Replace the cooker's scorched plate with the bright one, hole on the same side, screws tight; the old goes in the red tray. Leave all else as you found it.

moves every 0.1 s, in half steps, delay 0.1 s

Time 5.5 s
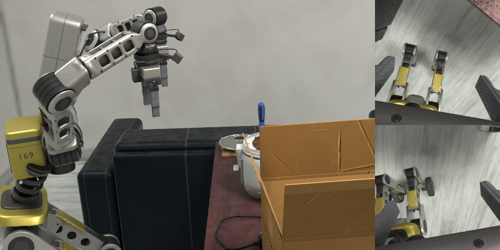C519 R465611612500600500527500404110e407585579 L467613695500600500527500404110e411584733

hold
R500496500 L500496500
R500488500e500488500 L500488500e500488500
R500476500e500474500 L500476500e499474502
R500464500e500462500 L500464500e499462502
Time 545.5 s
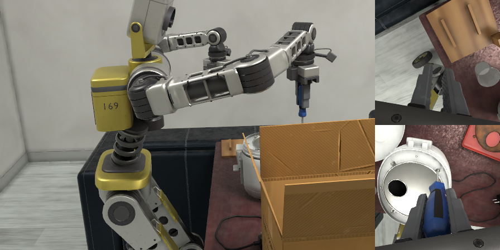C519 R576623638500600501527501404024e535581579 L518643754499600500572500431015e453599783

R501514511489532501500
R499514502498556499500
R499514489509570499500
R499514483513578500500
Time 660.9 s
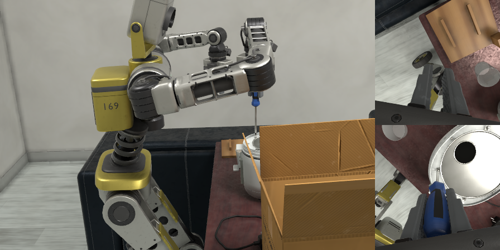C519 R543623668501600501583500445024e538583598 L518643754499600500572500431015e453599783

R501510503496546499500e492470504
R508510494505536506500
R512510487510520509500
R509510490508530507500
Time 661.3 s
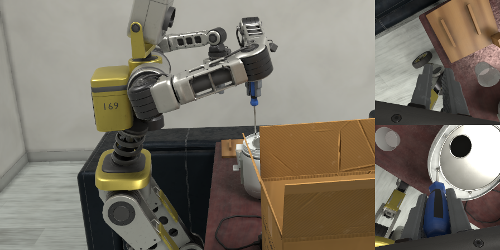C519 R543623669501600499569499427024e537579598 L518643754499600500572500431015e453599783

R503510497501548503500
R496510507493538496500
R492510512488518492500
R495510511489518495500
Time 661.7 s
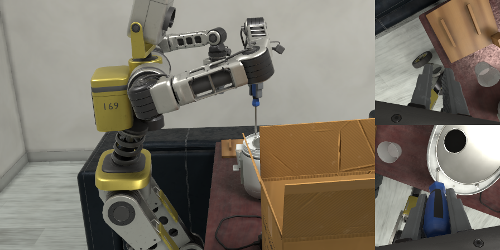C519 R544623668499600501549502413024e537579596 L518643754499600500572500431015e453599783

R501510503496528501500
R505508491507522504500
R505508483513514506500
R504510487510530503500
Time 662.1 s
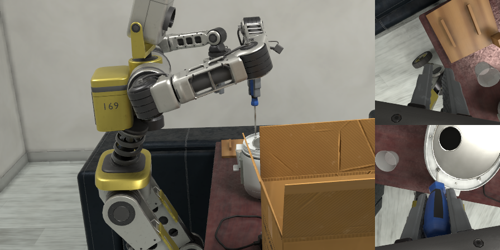C519 R543623669500600499535499406024e536578598 L518643754499600500572500431015e453599783

R501510496502548501500
R498510508492536500500
R497510516486516498500
R498510512487518500500
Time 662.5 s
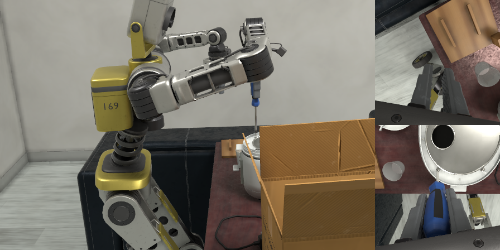C519 R543623668500600500511500401024e536577598 L518643754499600500572500431015e453599783

R501510503496528501500
R501510490508522500500
R500510481515514500500
R500510487510530501500
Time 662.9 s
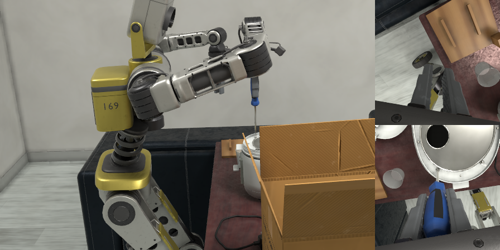C519 R543623669500600499497499400024e536577598 L518643754499600500572500431015e453599783

R499510496500548500500e496490492
R501510509491536501500
R504510514484518503500
R503510509488520505500
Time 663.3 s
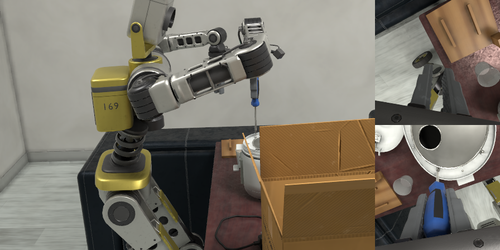C519 R544623668500600500473500404024e535575598 L518643754499600500572500431015e453599783

R502510501497528501500
R497510491507520498500
R494510486512514495500
R493510487508530496500
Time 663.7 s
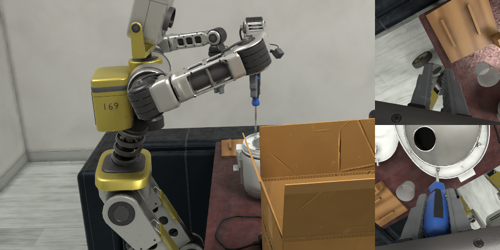C519 R544623668500600499460499409024e535574597 L518643754499600500572500431015e453599783

R497510497500548500500
R505510506492536506500
R509510511487514508500
R506510508491506508500
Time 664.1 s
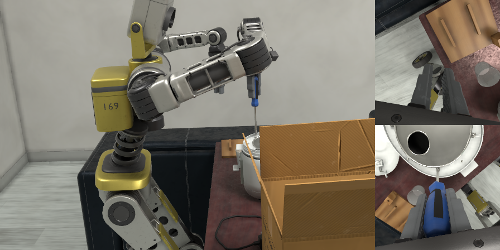C519 R543623668501600501439501421024e535573595 L518643754499600500572500431015e453599783

R501510503497510503500
R494510494504534495500
R487508488507562490500
R490510491506586494500e492480479
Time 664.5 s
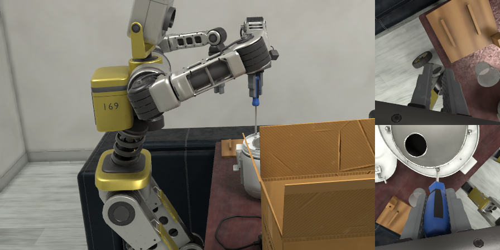C519 R544623668500600499429499429024e535573598 L518643754499600500572500431015e453599783

R496510499502600501500e494484500
R499510504499604504500e496490511
R499510504499606502500
R497510503499608502500
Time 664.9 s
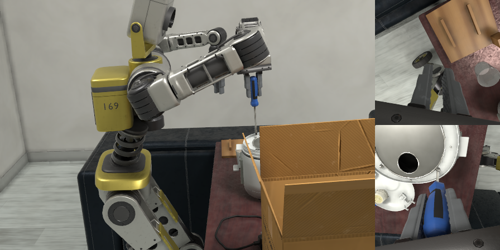C519 R543623668503600500401503490024e533569596 L518643754499600500572500431015e453599783

R499510504499608502500
R499510504499608502500
R499510504500608500500
R499510502502608501500
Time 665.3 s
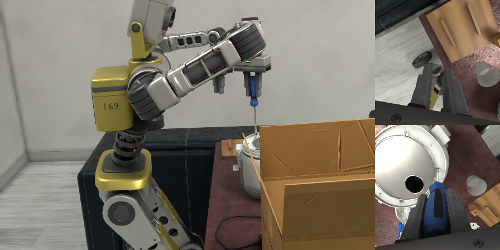C519 R542623668502600498429503570024e530563599 L518643754499600500572500431015e453599783

R501510503502600501500e487478508
R501510503501564503500
R501510503499526502500
R499510502
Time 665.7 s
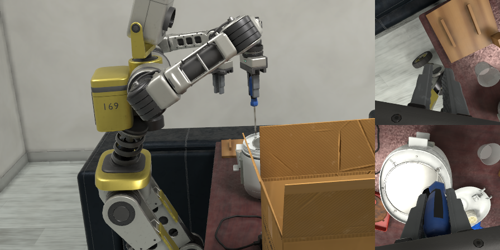C519 R543623668501600497477503597024e528560600 L518643754499600500572500431015e453599783

hold
R500510500502508501500
R500510500502544501500
R501510503502584501500
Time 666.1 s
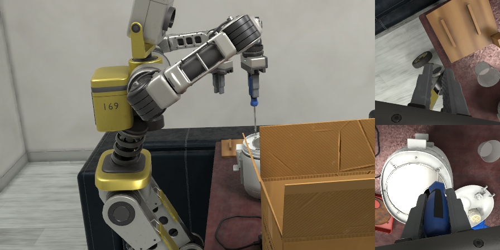C519 R543623669501600497481503598024e528560600 L518643754499600500572500431015e453599783

R503510503500604500500
R503510503500608500500
R504510501500608500500
R504510499502604501500
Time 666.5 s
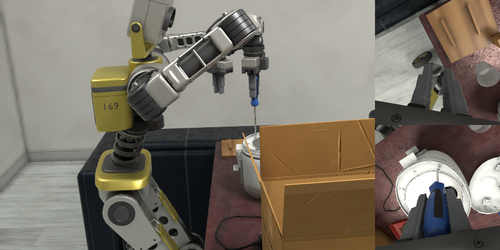C519 R543623669499600497547503588024e526556602 L518643754499600500572500431015e453599783

R503510499500594500500
R502510501501580498500e482478509
R502510501500548500500e487484507
R502510501500518500500e494494505
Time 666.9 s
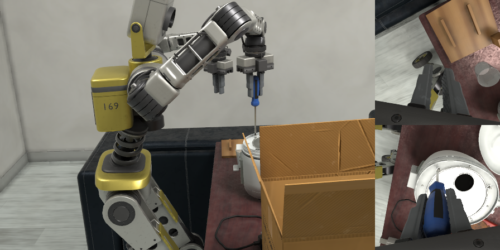C519 R544623669497600499592503539024e522551603 L518643754499600500572500431015e453599783

hold
hold
R500502500501490498500
R500496500502476501500
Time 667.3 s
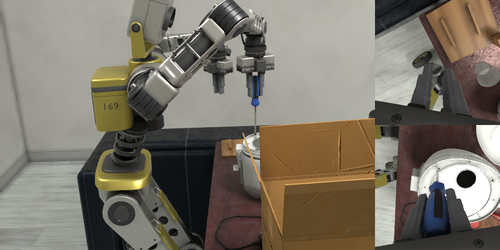C519 R544623669497600499594503533024e521550604 L518643754499600500572500431015e453599783

R500496500502450501500
R500496500502424501500
R499498497502404501500
R499500497504392501500
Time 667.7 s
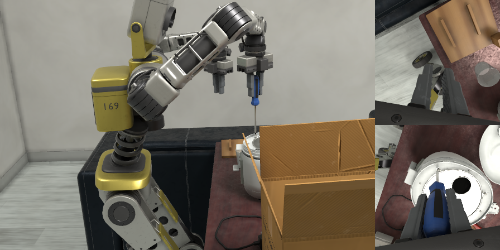C519 R544622669497600499571503571024e524554601 L518643754499600500572500431015e453599783

R499500497504388501500
R501500498504388501500
R501500498504388501500
R501500498504386499500
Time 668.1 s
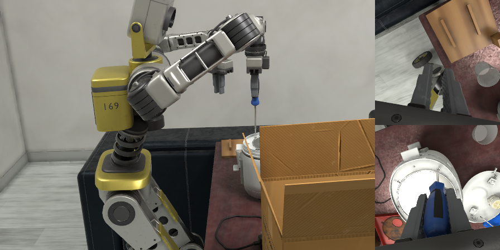C519 R543622668497600499506501600024e528560599 L518643754499600500572500431015e453599783

R501500496504386499500
R501500496504386499500e511522491
R501502498504386499500
R501500498503388499500
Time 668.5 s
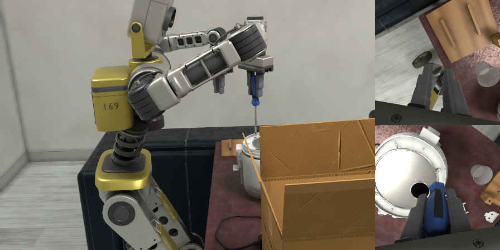C519 R544622667498600501429498571024e531566596 L518643754499600500572500431015e453599783

R501500498503388499500
R501500498504386499500
R501500498504386499500
R503500499503386499500
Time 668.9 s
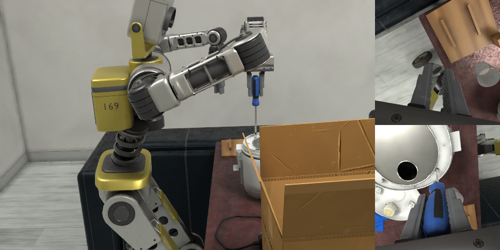C519 R544622667498600501400498494024e534571595 L518643754499600500572500431015e453599783

R502500501503386499500e506516500
R499500502503388499500
R499500502505388497500
R500502500503386497500
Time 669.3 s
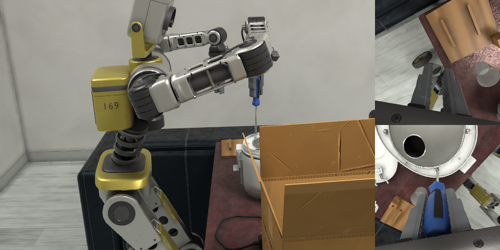C519 R544622667498600502446500416024e536577595 L518643754499600500572500431015e453599783

R500500500503386497500
R499500502503386499500
R499500502503386499500
R500500500503388497500
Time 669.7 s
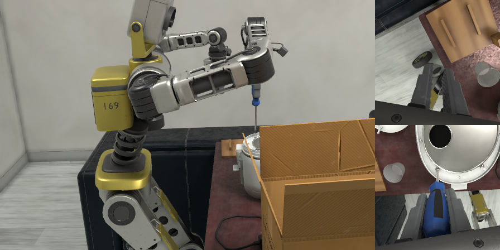C519 R544622667498600502518503402024e537580595 L518643754499600500572500431015e453599783

R500500500503400497500
R500502500501418498500
R499504502501452498500
R499504502
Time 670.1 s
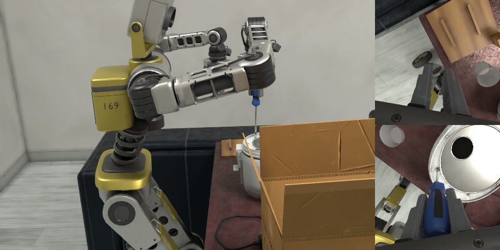C519 R544622667498600502579503439024e538584596 L518643754499600500572500431015e453599783

R500506500500498500500
R500508500e499498497
R500510500e499498497
hold
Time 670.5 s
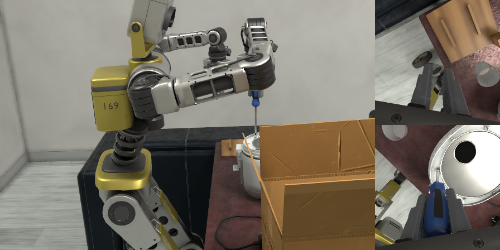C519 R544623667498600503583503445024e538584596 L518643754499600500572500431015e453599783

hold
R501510498499520502500
R500510500497536501500
R494510506493528496500
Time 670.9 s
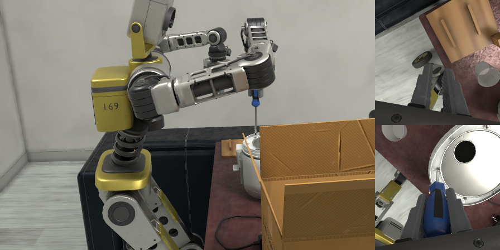C519 R544623667498600503578504438024e538583596 L518643754499600500572500431015e453599783

R490510512488514492500
R493510508491524495500
R499510502498544499500
R505510491505562504500
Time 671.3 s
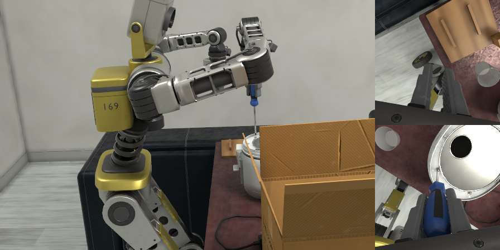C519 R543623669502600497568497427024e537581600 L518643754499600500572500431015e453599783

R507510483511574505500
R506510487507590504500
R501510496501604503500
R496510499497610501500
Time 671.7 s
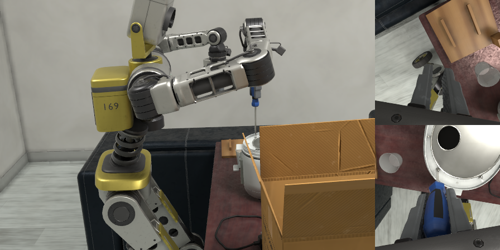C519 R544623667499600503522503403024e537581595 L518643754499600500572500431015e453599783

R496510499498612499500e494478498
R496510499498612499500e494476500
R498510499499612502500e494480505
R497510501499612502500
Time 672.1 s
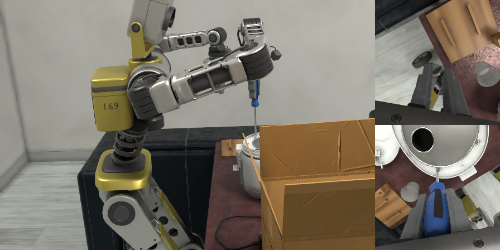C519 R543623667502600502437503422024e535575595 L518643754499600500572500431015e453599783

R497510501499612502500
R497510501498612499500
R497510501498612499500
R497510501499612502500
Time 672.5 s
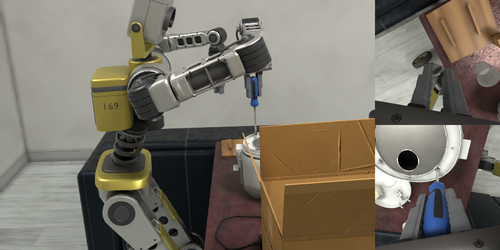C519 R542623668503600501402503482024e534572596 L518643754499600500572500431015e453599783

R499510502499612502500e491478510
R499510504499612502500e488474511
R499510504500612500500
R499510502500612500500
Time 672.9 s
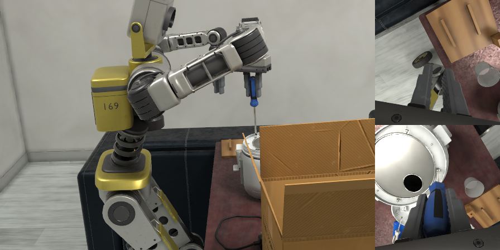C519 R542623668502600498425503566024e531566598 L518643754499600500572500431015e453599783

R501510503499612502500
R503510503499612502500
R501510503499612502500
R502510501500612500500
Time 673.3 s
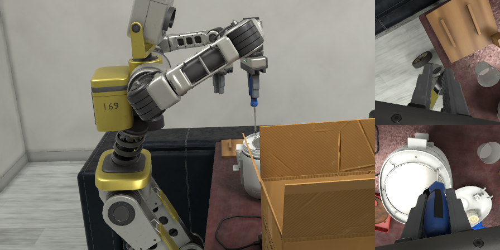C519 R543623669500600497486503599024e530562599 L518643754499600500572500431015e453599783

R502510501500612500500
R503510499500612500500e483474507
R503510499500610500500e483474507
R503510499500598500500e485478508
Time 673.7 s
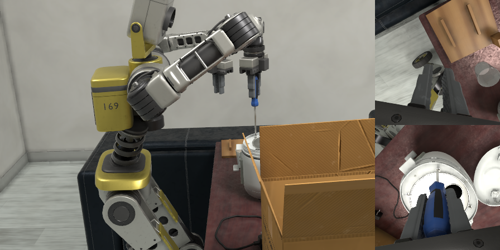C519 R543623669499600498562502578024e527557601 L518643754499600500572500431015e453599783

R503510499499580502500e487484507
R503510499499548502500
R500510500500520500500
hold
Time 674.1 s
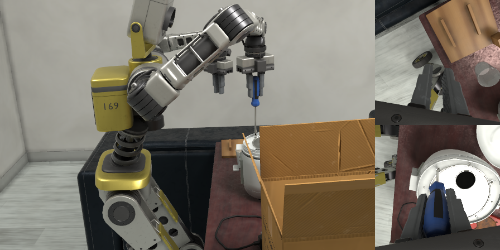C519 R544623669497600499594503534024e524553602 L518643754499600500572500431015e453599783

hold
R500504500499490502500
R500496500499474502500
R501496498502450501500
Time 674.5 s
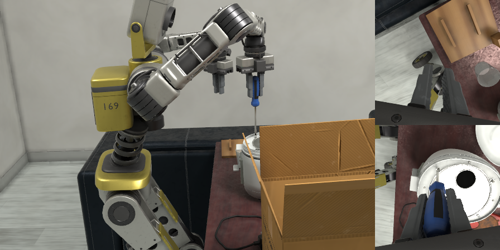C519 R544623669498600499593503535024e524553602 L518643754499600500572500431015e453599783

R499496497504424501500
R499500497504404501500
R501500498502394501500
R501500498502388501500
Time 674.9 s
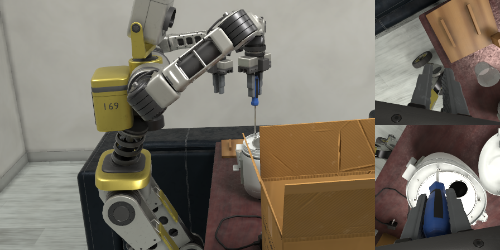C519 R543622668497600499563502577024e527557599 L518643754499600500572500431015e453599783

R499500497504386501500
R499500497504386501500
R501500498504388499500
R501500498504388499500
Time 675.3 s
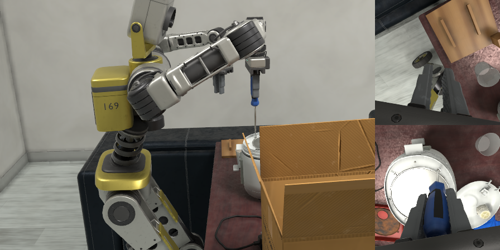C519 R543622668497600499484500599024e531564597 L518643754499600500572500431015e453599783

R501500498504386501500e511522493
R501500496504386501500
R501500498504388499500
R501502498504388499500
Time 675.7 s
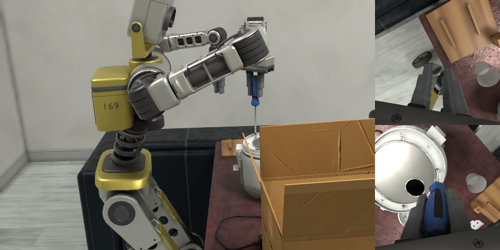C519 R544622667497600501416497554024e533569596 L518643754499600500572500431015e453599783

R503500499503386499500
R503500499503386499500
R500500500504386499500
R500500500505386497500e505516497
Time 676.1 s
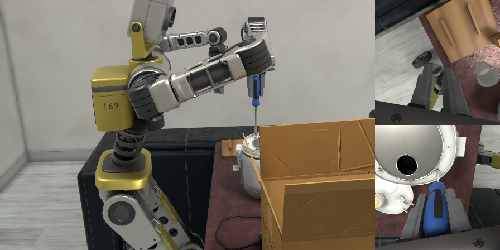C519 R544622667497600501404498473024e535575595 L518643754499600500572500431015e453599783

R501500498503386497500
R500500500503386499500
R501502503503388499500
R501500503503388497500
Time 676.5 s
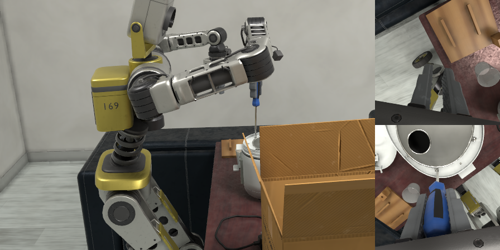C519 R544622667498600502456501410024e537579595 L518643754499600500572500431015e453599783

R499500502503386497500
R498500499503386499500
R498500499503388499500
R500500500503400497500
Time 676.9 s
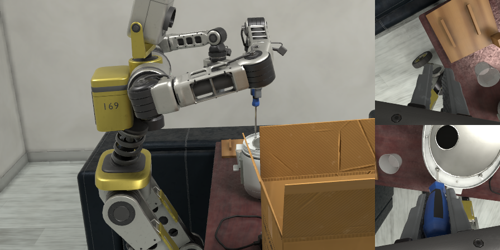C519 R544622667498600502538503407024e538583596 L518643754499600500572500431015e453599783

R499502502503418499500
R499504502501452498500
R500504500
R500506500500496500500e499496497
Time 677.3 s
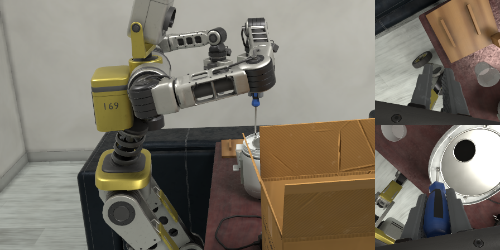C519 R544623667498600503583503444024e538586596 L518643754499600500572500431015e453599783

R500510500
hold
hold
R500502500
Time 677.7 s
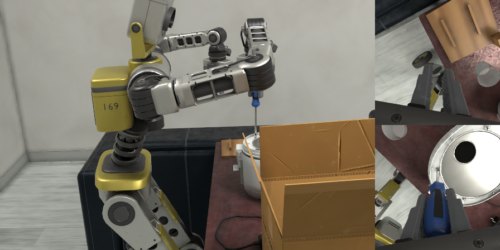C519 R544623667498600503584503446024e538585596 L518643754499600500572500431015e453599783

R502496501
R502498501
R499502502
R497508501
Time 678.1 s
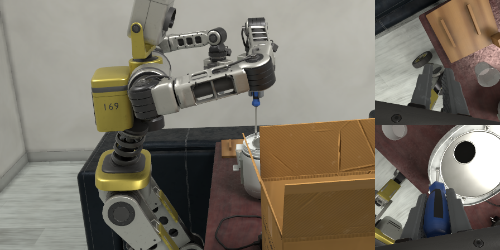C519 R544623667498600502584503445024e538585596 L518643754499600500572500431015e453599783

R500508500
R500510500
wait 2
R500502500
R498496499
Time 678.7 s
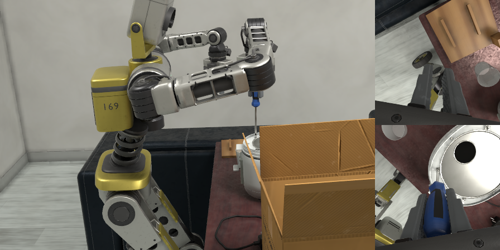C519 R544623667498600503584503445024e538585596 L518643754499600500572500431015e453599783

hold
R501502498
R501508498
R500508500
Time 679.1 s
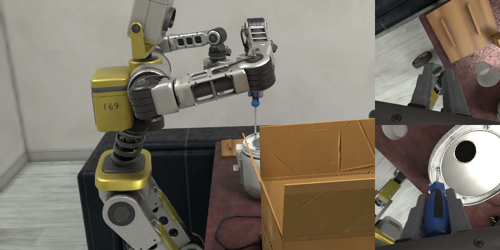C519 R544623667498600503584503445024e538585596 L518643754499600500572500431015e453599783

R500508500
hold
hold
R502502501
R502496501
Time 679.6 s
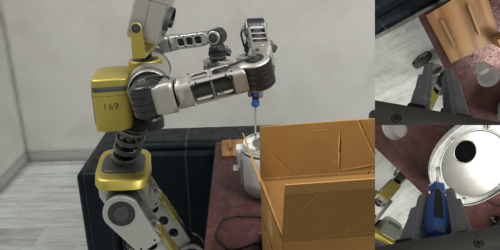C519 R544623667498600503584503445024e538585596 L518643754499600500572500431015e453599783

hold
R500502500
R500508500
R500510500
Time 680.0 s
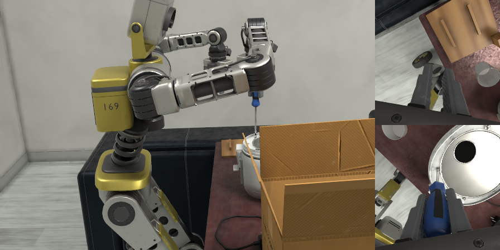C519 R544623667498600503584503445024e538585596 L518643754499600500572500431015e453599783

hold
hold
R502510501499518502500
R501510503498532499500
